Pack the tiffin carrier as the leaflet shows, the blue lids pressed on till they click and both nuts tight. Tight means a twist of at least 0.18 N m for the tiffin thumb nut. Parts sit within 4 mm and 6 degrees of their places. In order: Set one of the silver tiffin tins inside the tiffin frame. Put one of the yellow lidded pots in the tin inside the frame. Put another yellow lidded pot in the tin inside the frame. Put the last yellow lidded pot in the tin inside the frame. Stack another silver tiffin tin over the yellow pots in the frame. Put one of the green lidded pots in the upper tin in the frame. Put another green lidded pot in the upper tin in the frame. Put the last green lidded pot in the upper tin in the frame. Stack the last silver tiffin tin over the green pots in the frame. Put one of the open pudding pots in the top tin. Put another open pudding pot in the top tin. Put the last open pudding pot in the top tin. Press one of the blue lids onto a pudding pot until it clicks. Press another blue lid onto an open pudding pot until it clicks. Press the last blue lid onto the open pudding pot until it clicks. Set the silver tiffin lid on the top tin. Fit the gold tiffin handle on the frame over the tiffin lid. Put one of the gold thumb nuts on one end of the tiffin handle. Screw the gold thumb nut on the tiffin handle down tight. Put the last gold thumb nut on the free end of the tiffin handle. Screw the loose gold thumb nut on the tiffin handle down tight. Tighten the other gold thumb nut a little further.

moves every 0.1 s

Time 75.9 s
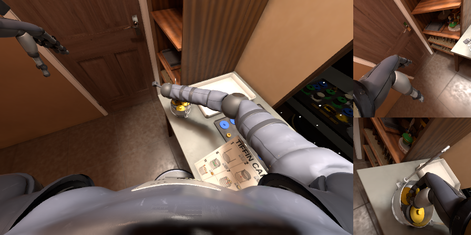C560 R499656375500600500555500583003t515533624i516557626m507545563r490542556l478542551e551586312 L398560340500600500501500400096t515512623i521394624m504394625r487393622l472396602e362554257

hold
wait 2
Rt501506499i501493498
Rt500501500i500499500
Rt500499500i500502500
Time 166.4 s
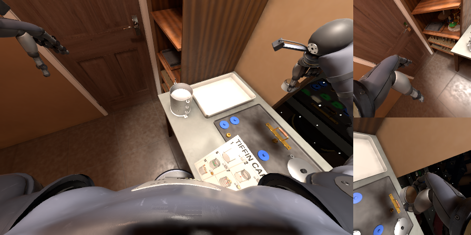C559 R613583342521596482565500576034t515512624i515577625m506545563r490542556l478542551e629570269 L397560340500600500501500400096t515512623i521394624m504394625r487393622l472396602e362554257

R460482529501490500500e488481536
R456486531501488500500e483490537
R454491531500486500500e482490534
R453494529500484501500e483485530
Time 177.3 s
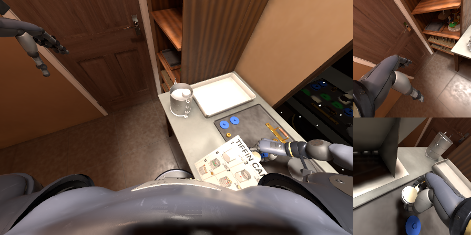C559 R596651283491599487416500555034t515512624i515577625m506544565r490541558l479540552e637541233 L397560340500600500501500400096t515512623i521394624m504394625r487393622l472396602e362554257

R483467539500498500500m500501498r500501499l500501499
R480473543
R479476545500498500500
R477479546500498501500
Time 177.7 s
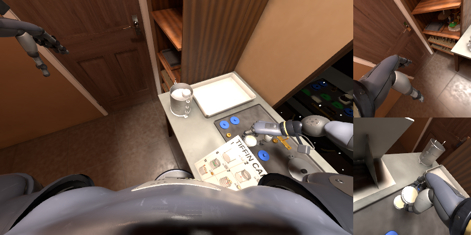C560 R588637302492599487414500552034t515512624i515577625m506545563r490542556l478541551e637545238 L397560340500600500501500400096t515512623i521394624m504394625r487393622l472396602e362554257

R477480546500497501500
R476482546500497500500
R475483546500497500500
R473485546500496500500e490525542
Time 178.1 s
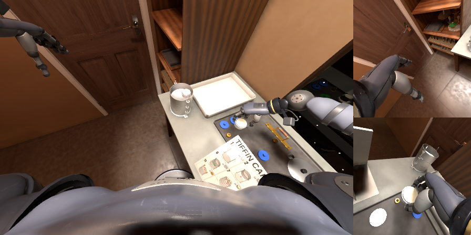C560 R577629322492599486412500548034t515512624i515577625m506545563r490542556l478541551e636557252 L397560340500600500501500400096t515512623i521394624m504394625r487393622l472396602e362554257

R472486546500496500500e486522546
R471486545501495500500e482519548
R470487544501495500500
R468488543501494500500
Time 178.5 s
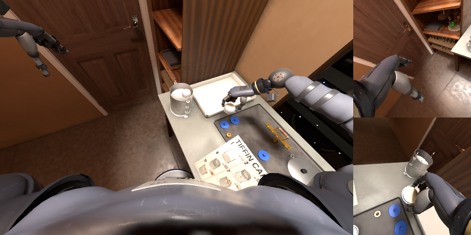C560 R565624341493599486409499542034t515512624i515577625m506545563r490542556l478541551e628566272 L397560340500600500501500400096t515512623i521394624m504394625r487393622l472396602e362554257

R466489542500494500500
R464490540500493500500
R462491538501493500500
R459492535501492499500
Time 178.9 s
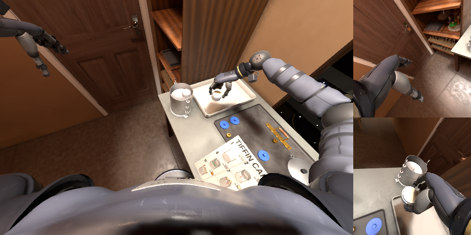C560 R550619358494599485405499532034t515512624i515577625m506545563r490542556l478541551e614571292 L397560340500600500501500400096t515512623i521394624m504394625r487393622l472396602e362554257

R455493531500491499500e457498540
R451495524500491500500e456497536
R449497517501491500500e457498530
R447499506501490500500e460500523
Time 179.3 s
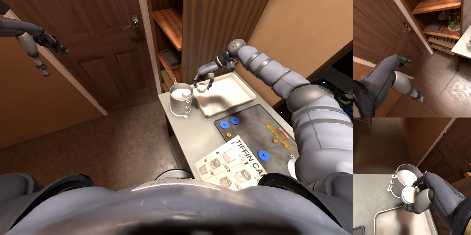C560 R530618369497599484402500519034t514512624i515577625m506545563r490542556l478541551e595570307 L398560340500600500501500400096t515512623i521394624m504394625r487393622l472396602e362554257

R447499496501491500500e466501517
R451499485501493500500e477501511
R457500479500494500500
R470502482
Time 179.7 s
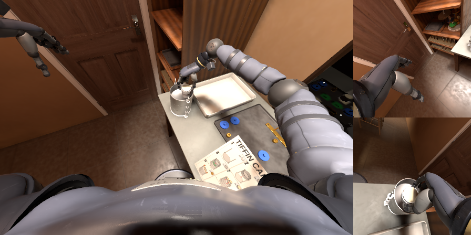C560 R509617365499599484400500507034t514512624i515577625m506545563r490542556l478541551e584570313 L398560340500600500501500400096t515512623i521394624m504394625r487393622l472396602e362554257

R483504487500498500500
R493503493
R498501498500500501500
hold
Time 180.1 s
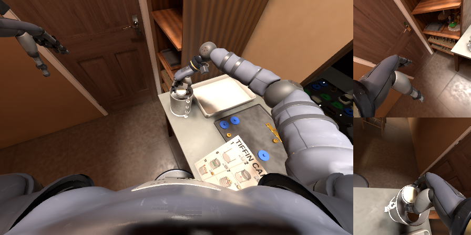C560 R504619361499599484400500506034t514512624i515577625m506545563r490542556l478541551e582572313 L398560340500600500501500400096t515512623i521394624m504394625r487393622l472396602e362554257

hold
hold
hold
hold
R500508500
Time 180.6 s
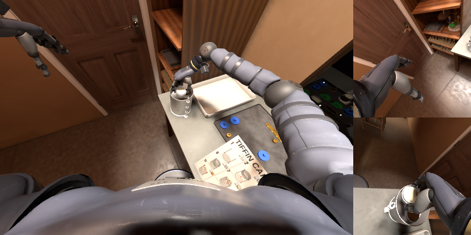C560 R504619361499599484400500506034t514512624i515577625m506545563r490542556l478541551e582572313 L398560340500600500501500400096t515512623i521394624m504394625r487393622l472396602e362554257

R500517501
R500523500
R501524500t502513499r499501499l500501500
R500523500
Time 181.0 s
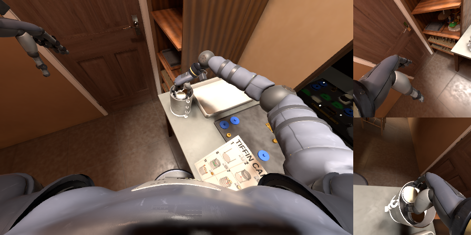C560 R504629361499599484400500506034t515512624i515577625m506545563r490543556l478541551e581576312 L398560340500600500501500400096t515512623i521394624m504394625r487393622l472396602e362554257

R500519500
R500514500
R500510500
R500505500
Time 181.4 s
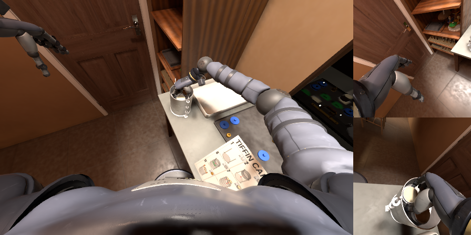C560 R504635362499599484400500506034t515512624i515577625m506545563r489543556l478542551e579580311 L398560340500600500501500400096t515512623i521394624m504394625r487393622l472396602e362554257

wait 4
Rt500506500i500494500
Rt500501500i500499500
Rt500498500i500501500
Rt500497500i500503500
Rt500496500i500504500
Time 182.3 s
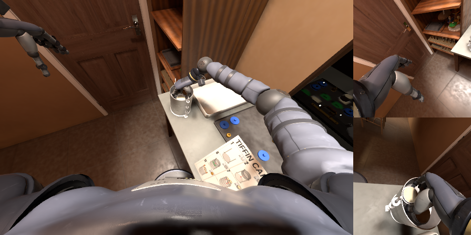C560 R504635362499599484400500506038t515510624i515579625m506545563r489543556l478542551e579580311 L398560340500600500501500400096t515512623i521394624m504394625r487393622l472396602e362554257

hold
R500498500t500497500i500505500m500499503r500498502l500499502
R500494500t500495500i500508500m500498507r500499504
R500488500t500496500m500499508r500498507l501498506
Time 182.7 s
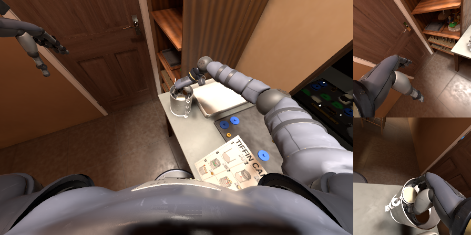C560 R504633362499599484400500506044t515506625i515586626m506544565r490542558l478541552e580579311 L398560340500600500501500400096t515512623i521394624m504394625r487393622l472396602e362554257

R501480500m500499507l501499503e505488503
R501471499m500500505r500500504l501498504e507483504
R505462498r500500502l501499503
R511458496500501500500r500500502
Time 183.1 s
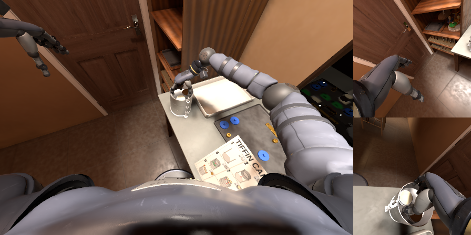C560 R505622361499599484400500506049t515503624i515590626m506543573r490541563l479539557e583573312 L398560340500600500501500400096t515512623i521394624m504394625r487393622l472396602e362554257

R525464491500503500500m500500501
R539475485500505500500r500500502l500500501
R548488480499507500500
R551498476499509500500r500499501e549496468
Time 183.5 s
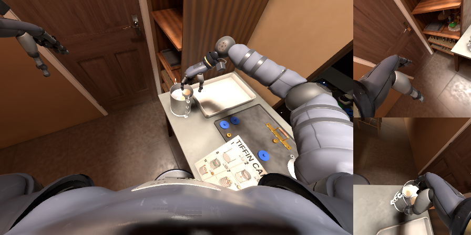C560 R519611356498599485401500513049t515503624i515590626m506543574r490541566l479539559e599569306 L398560340500600500501500400096t515512623i521394624m504394625r487393622l472396602e362554257

R550504473499509500500e549495462
R548506471499509500500
R546508470499510500500
R545510469500510500500
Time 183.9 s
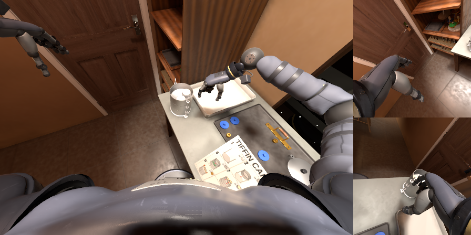C560 R540613344496599485404500527049t515503624i515590626m506543574r490540566l478539559e618567288 L397560340500600500501500400096t515512623i521394624m504394625r487393622l472396602e362554257

R545512467500509500500
R544514466499509500500
R542516466499509500500
R540518466500508500500
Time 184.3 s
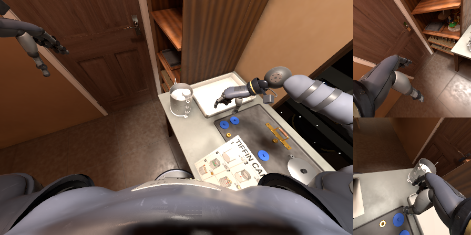C560 R559619329493599486408500540049t515503624i515590626m506543574r490540566l478539559e631563266 L397560340500600500501500400096t515512623i521394624m504394625r487393622l472396602e362554257

R538520465500507500500
R537522465500507500500
R536525465499506500500
R534529466499505500500
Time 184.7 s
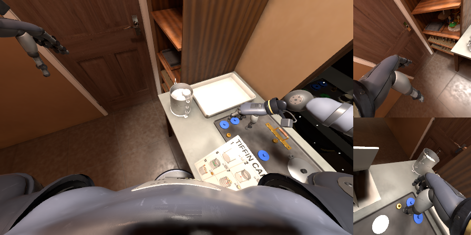C559 R575628315492599487413499549049t515503624i515590626m506543574r490540566l478539559e637553247 L397560340500600500501500400096t515512623i521394624m504394625r487393622l472396602e362554257

R532533468500504499500
R529536470500504499500
R524540474
R518542480500502500500
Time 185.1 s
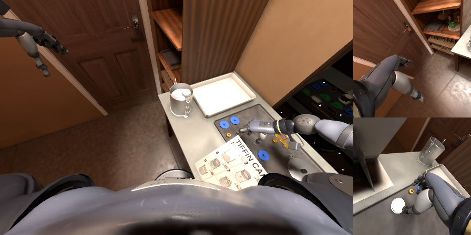C559 R587643302492599487416500554049t515503624i515590626m506543574r490540566l478539559e637548240 L398560340500600500501500400096t515512623i521394624m504394625r487393622l472396602e362554257

R510536488
R505526495
R501513499
hold
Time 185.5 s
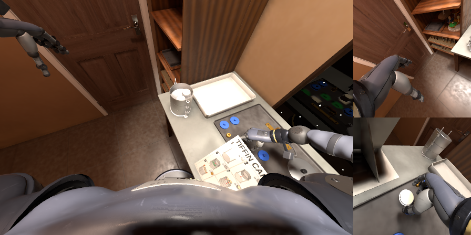C560 R590655298491599487416500555049t515503624i515590626m506543574r490540566l478539559e637552243 L397560340500600500501500400096t515512623i521394624m504394625r487393622l472396602e362554257

hold
hold
hold
R500509501t500504500i500497500
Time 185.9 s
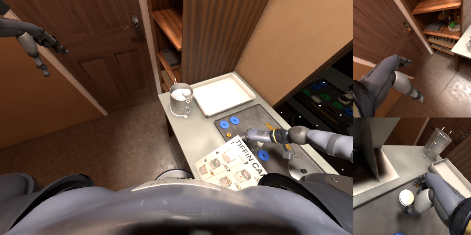C559 R590655298491599487416500555049t515503624i515590626m506543574r490540566l478539559e637552243 L398560340500600500501500400096t515512623i521394624m504394625r487393622l472396602e362554257

R501517501i500496500
R501519501t500504500i500496500
R500516501t500504500i500496500
R500509500t500504500i500496500
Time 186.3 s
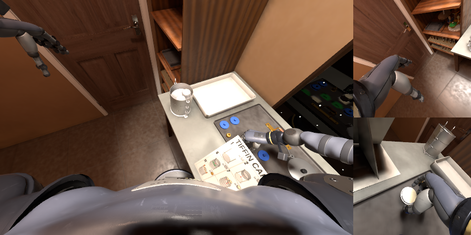C560 R590661299491599487416500555043t515507624i515586626m506543574r490540566l478539559e637557246 L397560340500600500501500400096t515512623i521394624m504394625r487393622l472396602e362554257

R500503499t500504500i500495500
R500500500500500500500t500504500i500496500
Ri500495500
Rt500499500i500495500
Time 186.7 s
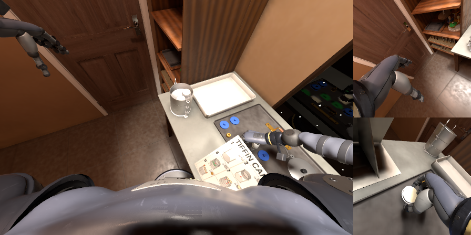C559 R590663299491599487416500555036t515511625i515580626m506543574r490540566l478539559e637557246 L397560340500600500501500400096t515512623i521394624m504394625r487393622l472396602e362554257

Ri500495500
Rt500503500i500497500
Rt500510499i501494499m500500498r500501498l501501499
Rt500515499i501491499m500500497r500500497l501500497
Rt501513499m500500497
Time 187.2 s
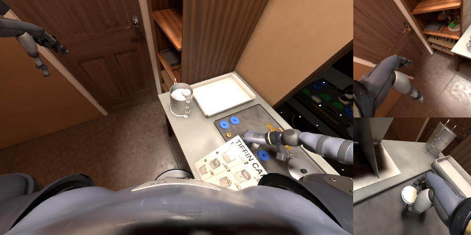C560 R590663299491599487416500555033t515513624i515578625m506543572r490540564l479539557e637557246 L397560340500600500501500400096t515512623i521394624m504394625r487393622l472396602e362554257

Rt501513499i501487498m500500497r500500497l501500497
Rm500500497r500500497l501501497
R500498500m500500497
R500488500m500500497r500500497l500500498
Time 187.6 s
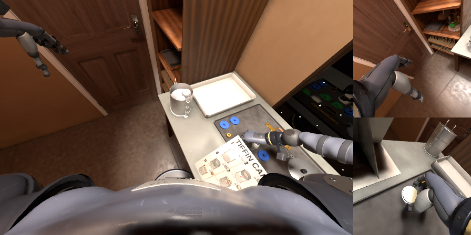C560 R590662299491599487416500555033t515513624i515578625m506543568r490540561l479540554e637557246 L397560340500600500501500400096t515512623i521394624m504394625r487393622l472396602e362554257

R499475500m500500497l500500498
R496463504500501500500
R492455509500502500500m500500497r500501497l500501498
R486453517500504500500
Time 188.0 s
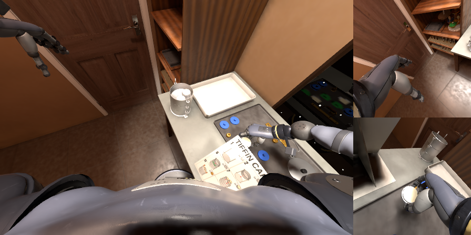C559 R588646302491599487418500557033t515513624i515578625m506543565r490540558l479540552e637549241 L397560340500600500501500400096t515512623i521394624m504394625r487393622l472396602e362554257

R481456522499506500500
R476461528499508500500m500501499r500501499l500501499
R473465531500510501500
R470469533500512501500
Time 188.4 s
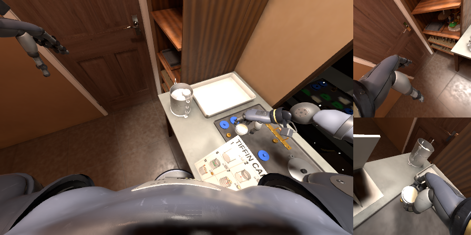C560 R577630314490599488425500567034t515513624i515578625m506544563r490541556l478541551e637549242 L397560340500600500501500400096t515512623i521394624m504394625r487393622l472396602e362554257

R469472534500514500500m500501499r500502499
R467474534500516500500
R466476534500517501500e494517532
R466479534500518501500
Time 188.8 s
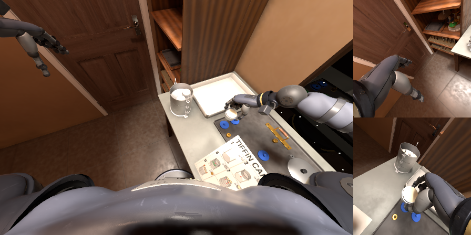C560 R563619329487599491442500582034t515513624i515578625m506545563r490543556l478541551e636556253 L397560340500600500501500400096t515512623i521394624m504394625r487393622l472396602e362554257

R467482533500519500500
R468485530500520500500
R468486529500519500500
R469488527500519500500
